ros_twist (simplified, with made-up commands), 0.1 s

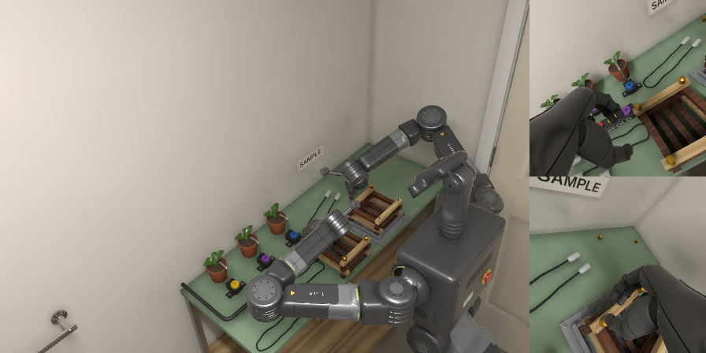R 474 -206 119, 0 0 -100, 50 -87 0, 20, tips 15 29 125, 24 64 126, 6 64 126, -10 41 65, -22 39 58. L 377 82 162, -1 -17 -98, -100 5 0, 40, tips 15 -19 125, 24 -74 125, 7 -74 125, -10 -41 66, -21 -39 59. Base. Camera -375 939 1391, 59 -51 -63, -71 -70 -10

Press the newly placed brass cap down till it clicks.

right_twist: {linear: {x: -0.004, y: -0.002, z: -0.032}, angular: {x: 0.00, y: 0.00, z: 0.00}}
right_gripper: {position: 0.021}
right_thumb: {thumb_x: -0.010, thumb_y: 0.007, thumb_z: -0.005}
right_index: {index_x: 0.000, index_y: 0.000, index_z: 0.000}
right_middle: {middle_x: 0.000, middle_y: 0.000, middle_z: 0.000}
right_ring: {ring_x: 0.000, ring_y: 0.000, ring_z: 0.000}
right_little: {little_x: 0.000, little_y: 0.000, little_z: 0.000}
left_twist: {linear: {x: -0.005, y: 0.003, z: 0.002}, angular: {x: -0.01, y: -0.02, z: 0.00}}
left_gripper: {position: 0.040}
left_thumb: {thumb_x: 0.000, thumb_y: 0.000, thumb_z: 0.000}
left_index: {index_x: 0.000, index_y: 0.000, index_z: 0.000}
left_middle: {middle_x: 0.000, middle_y: 0.000, middle_z: 0.000}
left_ring: {ring_x: 0.000, ring_y: 0.000, ring_z: 0.000}
left_little: {little_x: 0.000, little_y: 0.000, little_z: 0.000}
cmd_vel: {linear: {x: 0.000, y: 0.000}, angular: {z: 0.00}}
